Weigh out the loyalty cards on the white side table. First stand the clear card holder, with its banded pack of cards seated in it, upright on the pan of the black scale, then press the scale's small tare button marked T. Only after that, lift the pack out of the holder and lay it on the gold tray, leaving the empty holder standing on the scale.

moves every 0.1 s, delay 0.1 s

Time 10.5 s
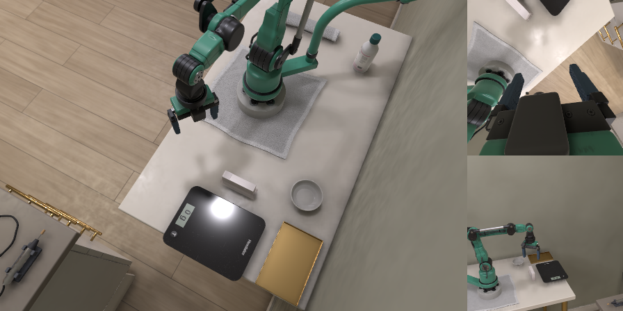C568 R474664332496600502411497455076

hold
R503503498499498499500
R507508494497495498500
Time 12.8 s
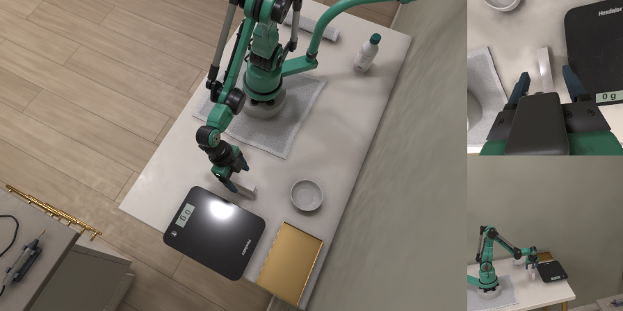C568 R499703313537591482456500410054

R500521500
R500515500
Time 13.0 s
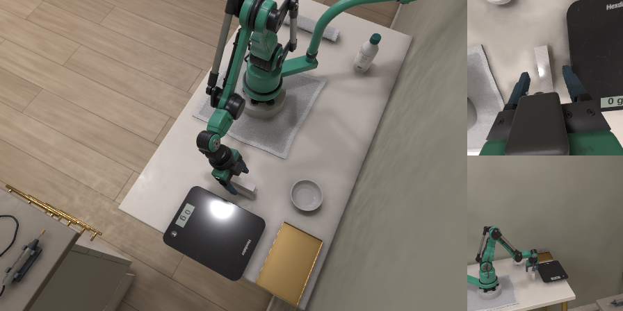C568 R499708313537591483456501410054

R500509500
R500505500
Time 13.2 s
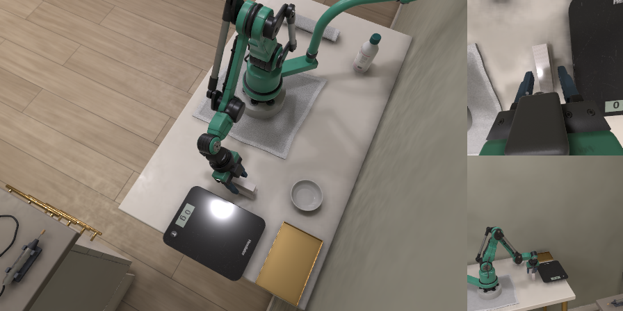C568 R499711313537591483456501410040

hold
R499501500
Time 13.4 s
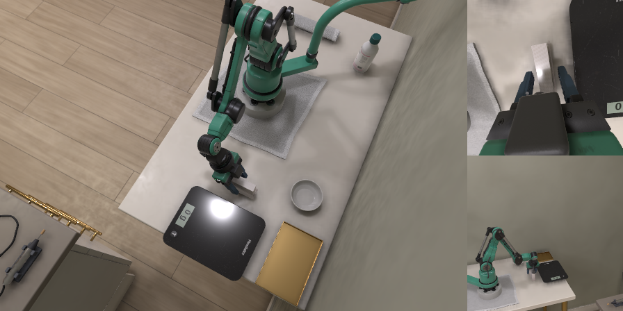C568 R499712313537591483456501410040

R500500500500500500478
R500500500
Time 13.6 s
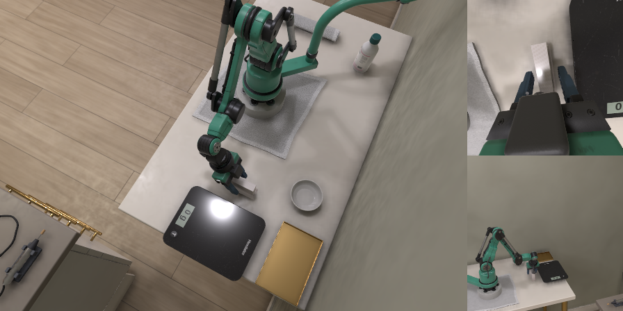C568 R499712313537591483456501410030

hold
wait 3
R500491500
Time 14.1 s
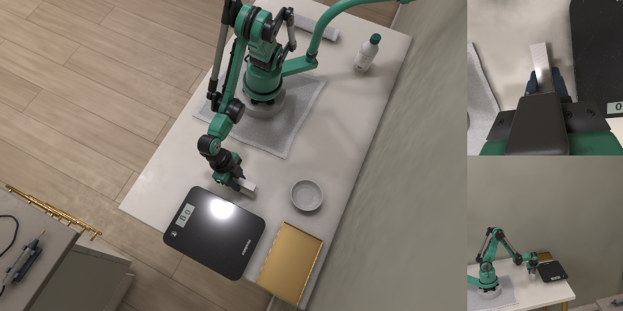C568 R499712313537591483456501410021

R500482499500501500500
R498477494500507500500
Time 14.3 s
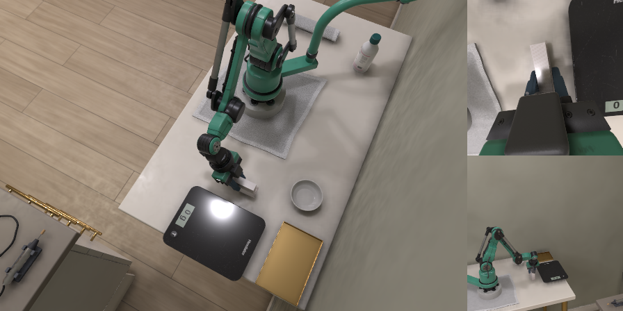C568 R499710313537591483456501410021

R496478487500513500500
R494485482500517500500
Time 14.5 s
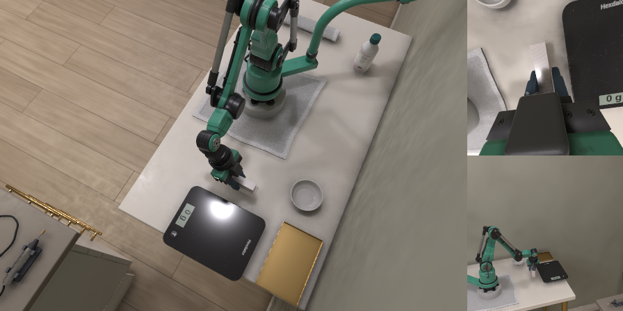C568 R499705311536591480451501413021

R494493481499518500500
R493498480499519500500
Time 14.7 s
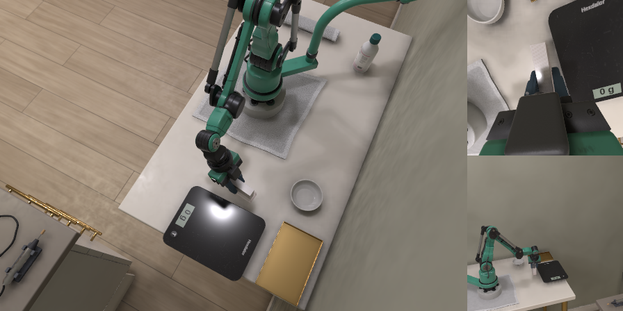C568 R497702307533591476440501420021

R493499480500519500500
R493499480500519500500
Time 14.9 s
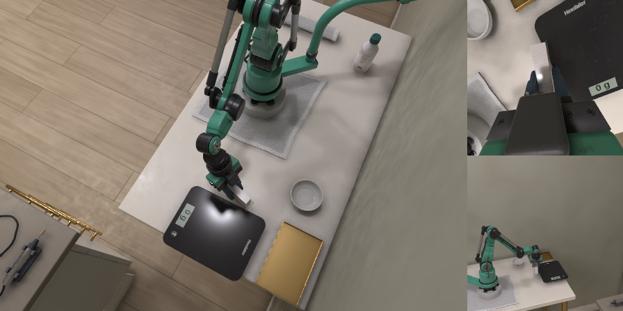C568 R496702303529591471430500429021

R493500480500519500500
R493500480500518500500
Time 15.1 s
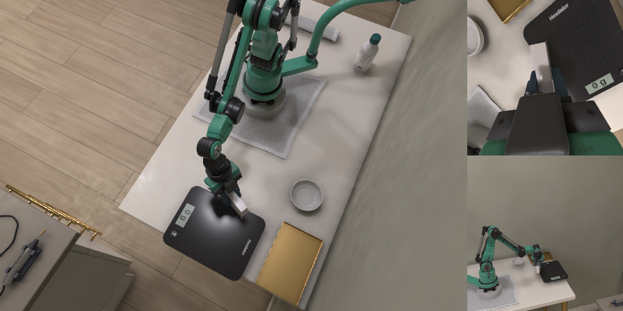C568 R495702299525591468421500439021

R493500481500518500500
R493500481499519501500
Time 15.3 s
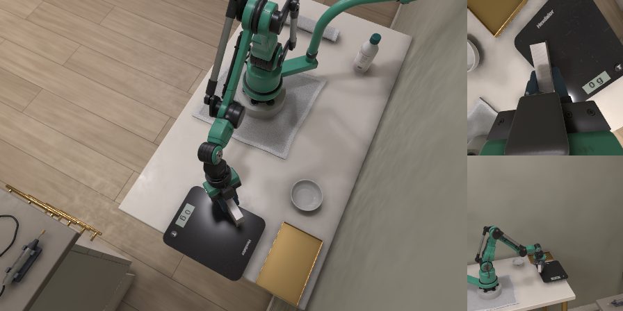C568 R493702295521591465413501450021

R493500481499519501500
R493499481500519500500
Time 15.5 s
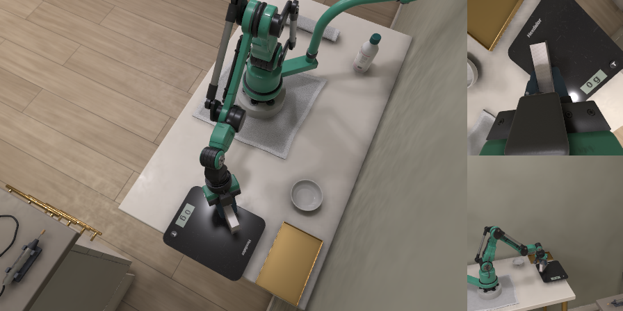C568 R492702291515591462407500463021

R493500481500518500500
R493502482500518500500
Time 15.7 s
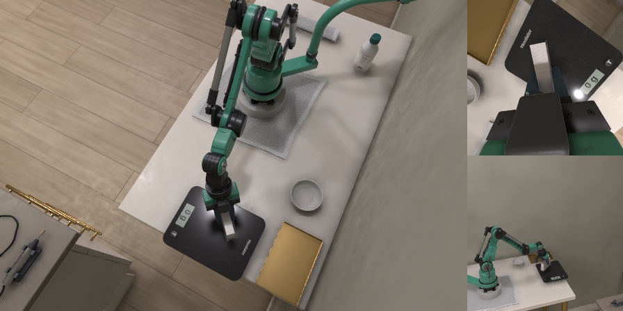C568 R490702287510591461403500475021

R493504484500517500500
R495507488499513500500
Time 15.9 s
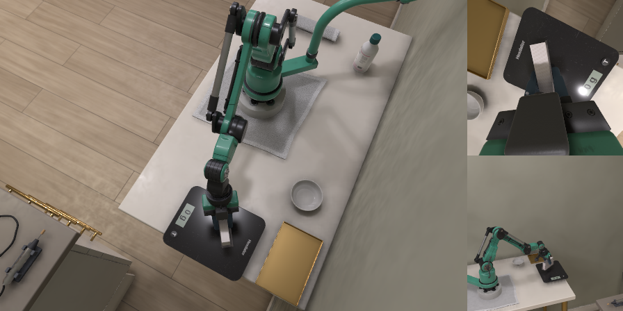C568 R489703283504591460401500488021

R497509492499508500500
R499507496500504500500
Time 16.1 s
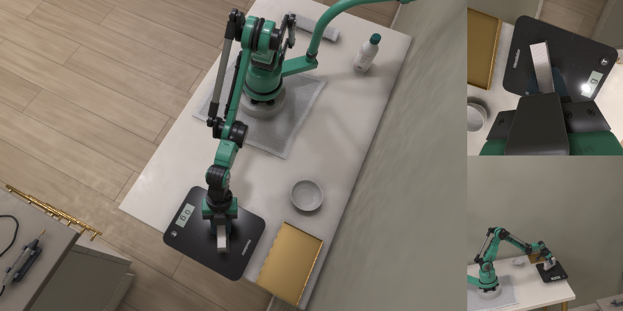C568 R488705281501591459400500497021

hold
hold
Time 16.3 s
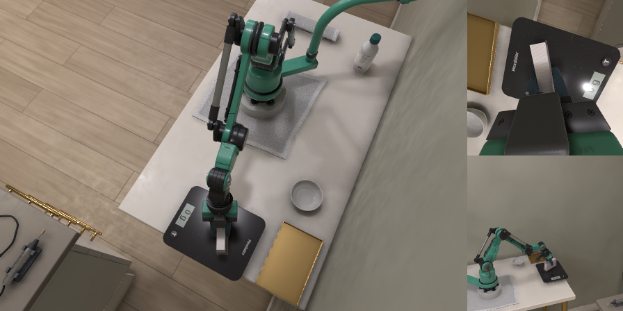C568 R488706280500591459400500499021

R500500500
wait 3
R499502500
R499504500
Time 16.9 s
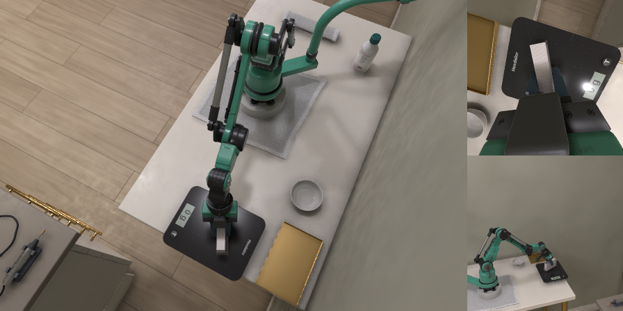C568 R488706280500591459400500499021

R500505500500500499531
hold
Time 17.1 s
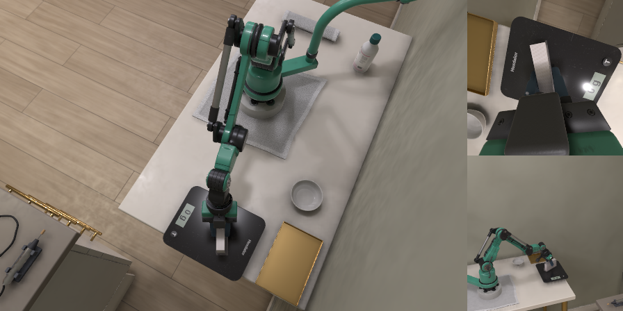C568 R488707280500591459400500499021

hold
hold
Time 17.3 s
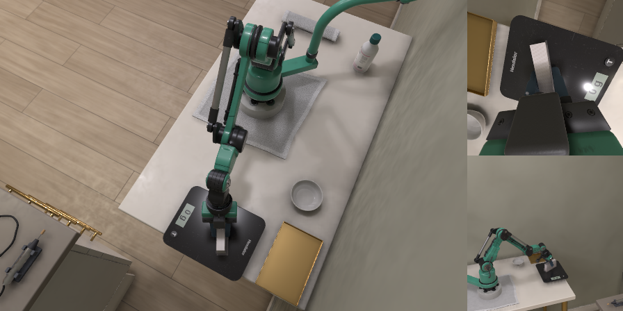C568 R488708280501591459400500499029

hold
hold
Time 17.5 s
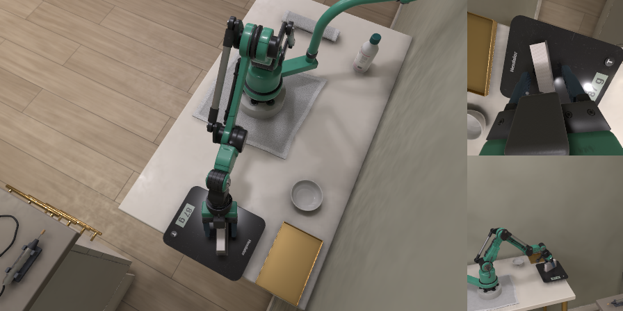C568 R488707280501591459400500499052

hold
hold
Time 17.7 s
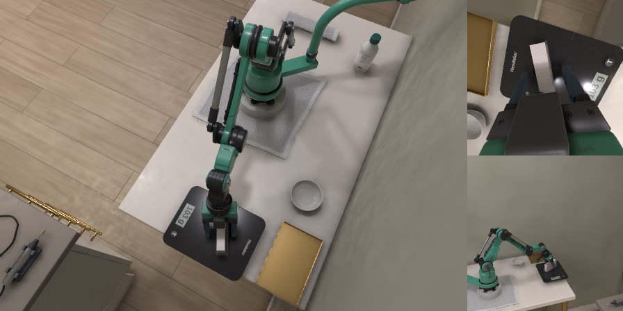C568 R488707280501591459400500499052

R500485500
R497470499499500500460
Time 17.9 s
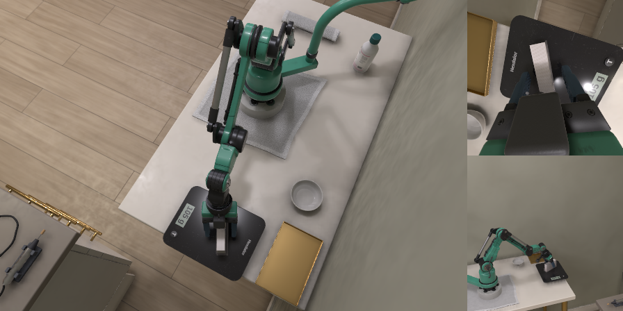C568 R488707280501591459400500499052

R483468499498503500460
R468476500498506501460
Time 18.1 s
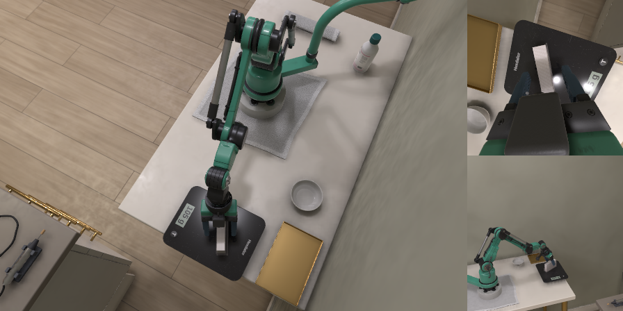C568 R487701280501591459400500499052

R456486500497508501460
R451497499497508501478
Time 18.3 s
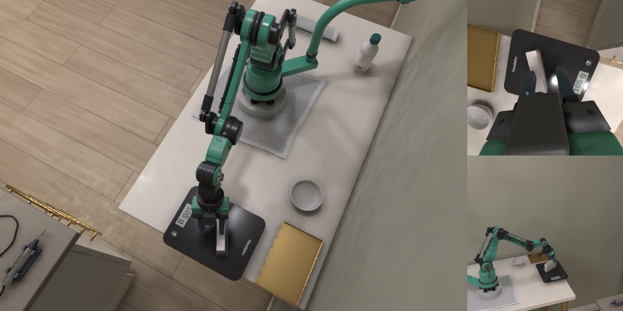C568 R481696280499591458400500503022

R451507499496508500500
R456517499497508501500
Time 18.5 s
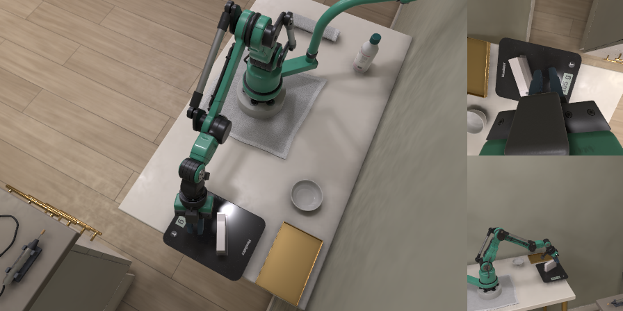C568 R471695279496590456400500508012

R471529500498507501500
R486537500498505501500
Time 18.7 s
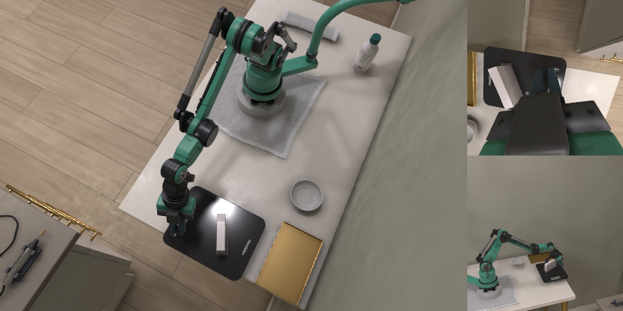C568 R462698279493588454401500514000

R495533500
R499522500
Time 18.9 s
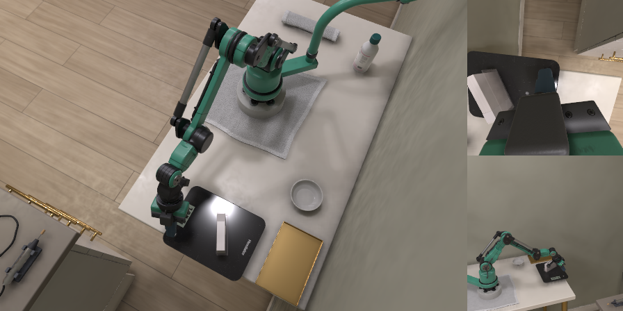C568 R458706279491588453402500518000

R500512500500501500500
hold
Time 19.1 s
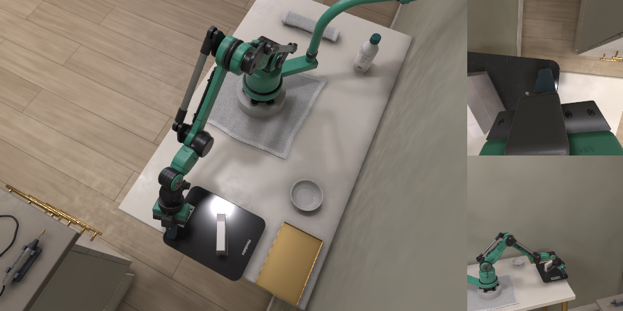C568 R458711279490587452402499519000

hold
hold
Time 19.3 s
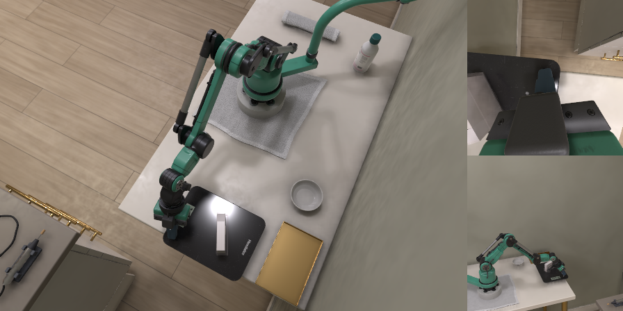C568 R458712279490587452402499519000

R500501500
R500504500
R501506500
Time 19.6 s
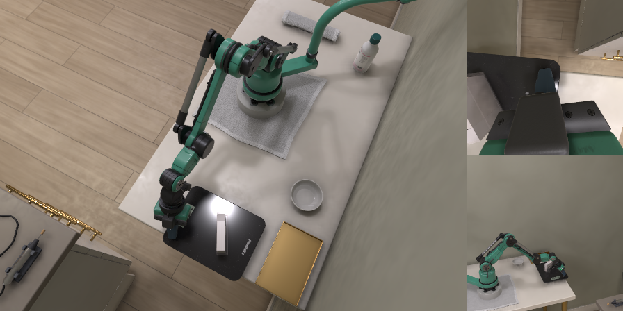C568 R458712279490587452402499519000

R501506500501500499500
R500506500
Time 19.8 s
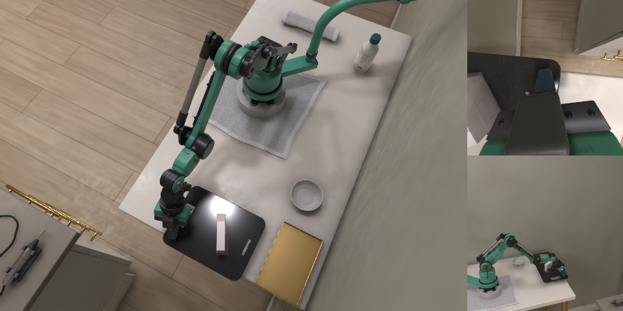C568 R458713279490587452402499519000

R500504501
R500500500
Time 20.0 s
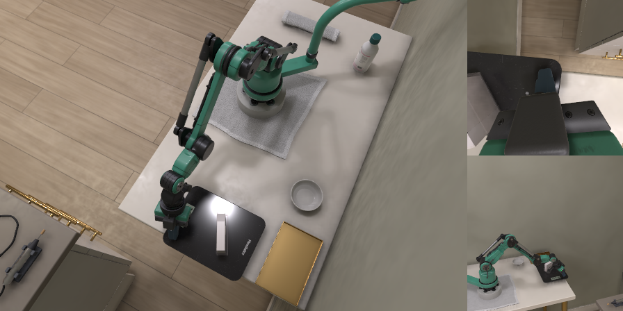C568 R458714279491588453402500519000

hold
hold
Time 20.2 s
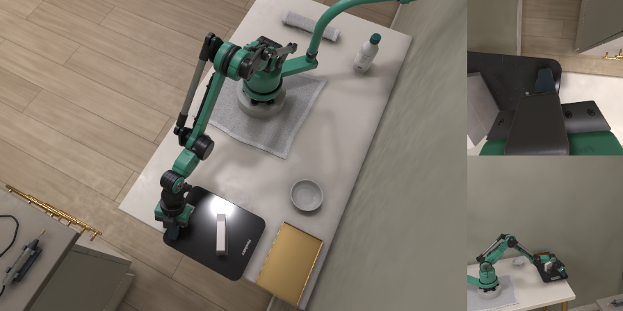C568 R458714279491588453402500519000

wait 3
R500490500500499500500
R501478500500498500500
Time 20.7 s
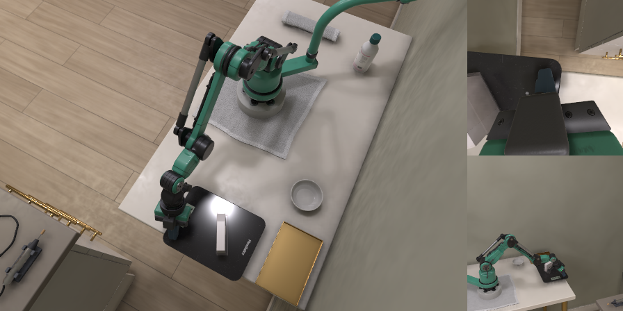C568 R458714279491588453402500519000

R506464500500497500500
R514459500500496500540
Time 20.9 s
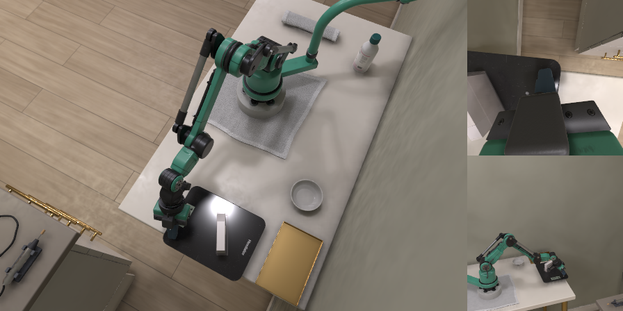C568 R458710279491588453402500518000

R530467501500493500540
R544481502500491500540
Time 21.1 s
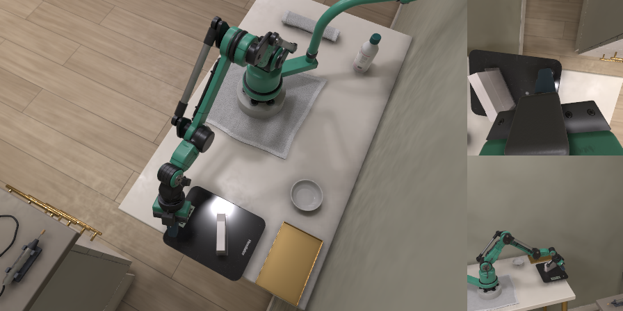C568 R461701279493588453401500515000

R552493501501491500540
R550498501501491500538
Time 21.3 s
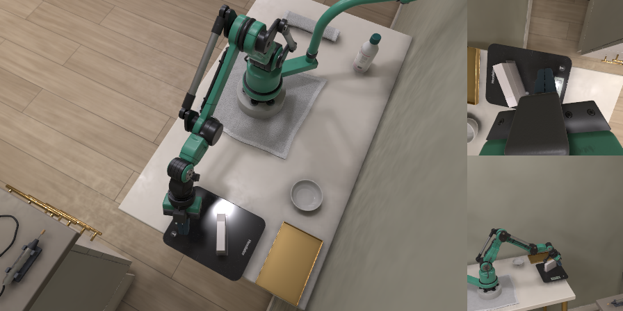C568 R470697279496588453400500509010

R539500501500493500500
R526501501500495500500
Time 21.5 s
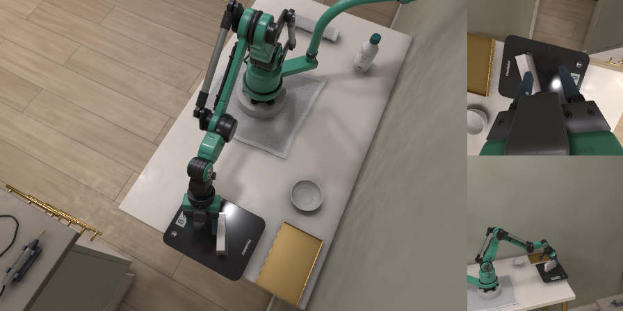C568 R480696280498588453400500503048

R514500501
R506500500
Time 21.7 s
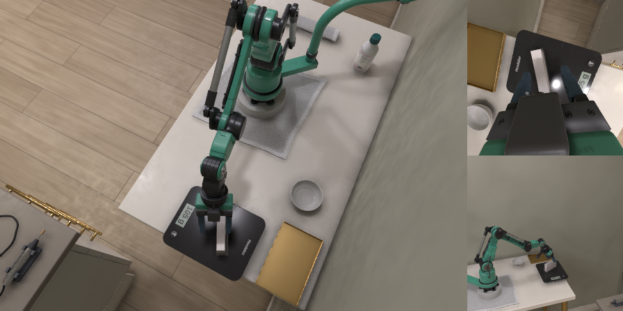C568 R486696280500588453400499499048

hold
hold
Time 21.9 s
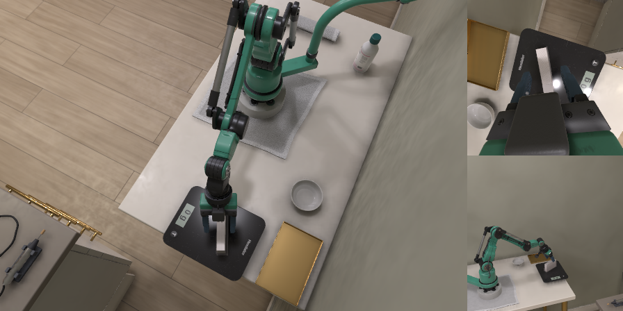C568 R488696280500588453400500498048

hold
R501510500500499499483
R502520499
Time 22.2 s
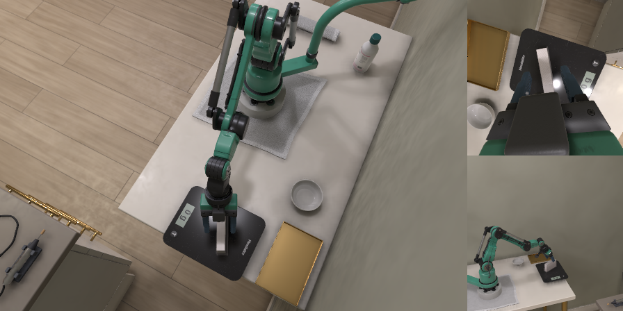C568 R488696280500588453400500498048

R502519499
R501511500
